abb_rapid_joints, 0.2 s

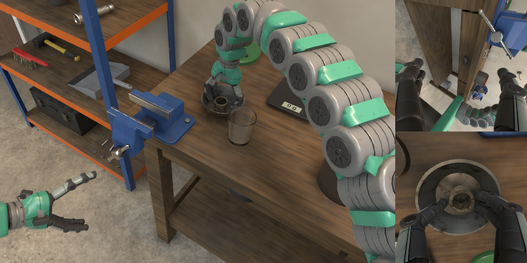R joints 10 19 2 9 0 28 -33, 771 -365 914, 6 3 -100, 94 33 7, 48, tips 0 -33 145, 12 32 147, -12 32 147. L joints 13 20 6 16 49 30 63, 690 137 901, -4 -89 -46, 18 -46 87, 126, tips 0 75 145, 12 -74 147, -12 -74 147. Camera 173 186 1648, 54 -41 -74, -60 -80 1
T_ROB_R: MoveAbsJ [10.3,18.9,1.8,9.3,0.5,27.6,-32.8], vmax, fine, tool0;
T_ROB_R: g_MoveTo 47.7;
T_ROB_R: Set_thumb [0.0,-32.9,145.2];
T_ROB_R: Set_index [11.5,32.3,146.7];
T_ROB_R: Set_middle [-11.5,31.6,146.5];
T_ROB_L: MoveAbsJ [12.7,19.6,5.6,16.1,49.0,30.2,62.7], vmax, fine, tool0;
T_ROB_L: g_MoveTo 126.1;
T_ROB_L: Set_thumb [0.0,75.5,145.2];
T_ROB_L: Set_index [11.5,-74.1,146.5];
T_ROB_L: Set_middle [-11.5,-74.1,146.5];

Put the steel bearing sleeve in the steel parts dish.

T_ROB_R: MoveAbsJ [10.4,18.3,1.7,8.6,0.2,29.0,-32.6], vmax, fine, tool0;
T_ROB_R: g_MoveTo 48.4;
T_ROB_R: Set_thumb [0.0,-32.6,145.2];
T_ROB_R: Set_index [11.5,33.1,146.7];
T_ROB_R: Set_middle [-11.5,32.2,146.5];
T_ROB_L: g_MoveTo 125.9;
T_ROB_L: Set_thumb [0.0,75.6,145.3];
